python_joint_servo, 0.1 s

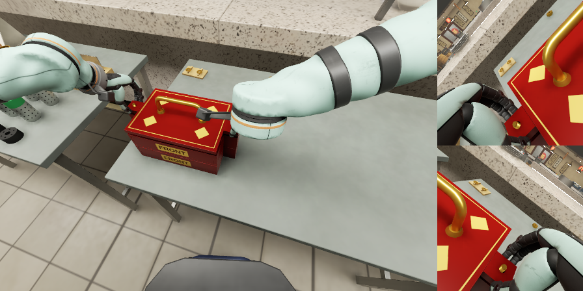R joints 127 46 -104 123 -141 83 -74, 490 -21 130, 6 19 -98, 97 -24 1, 31, tips 13 17 104, 21 61 105, 5 61 105. L joints 84 86 -66 115 89 -64 61, 562 260 130, 1 -1 -100, -97 25 -1, 31, tips 13 -16 104, 20 -60 105, 6 -60 106. Torso joints 154. Base. Camera 203 5 472, 55 3 -83, 4 -100 -1
right.servo_j([2.219, 0.808, -1.809, 2.151, -2.461, 1.455, -1.283])
right.gripper.move(0.031)
right.move_thumb(0.013, 0.017, 0.104)
right.move_index(0.021, 0.061, 0.105)
right.move_middle(0.005, 0.061, 0.105)
left.servo_j([1.461, 1.493, -1.159, 2.001, 1.560, -1.117, 1.058])
left.gripper.move(0.031)
left.move_thumb(0.013, -0.016, 0.104)
left.move_index(0.020, -0.060, 0.105)
left.move_middle(0.006, -0.060, 0.106)
torso.move(0.154)
base.move(0.000, 0.000, 0.000)

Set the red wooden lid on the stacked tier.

right.servo_j([2.210, 0.805, -1.815, 2.153, -2.476, 1.453, -1.274])
right.gripper.move(0.016)
right.move_thumb(0.012, 0.030, 0.101)
right.move_index(0.019, 0.055, 0.104)
right.move_middle(0.005, 0.054, 0.103)
left.servo_j([1.447, 1.490, -1.162, 2.000, 1.541, -1.105, 1.060])
left.gripper.move(0.016)
left.move_thumb(0.013, -0.030, 0.101)
left.move_index(0.019, -0.053, 0.104)
left.move_middle(0.005, -0.052, 0.104)
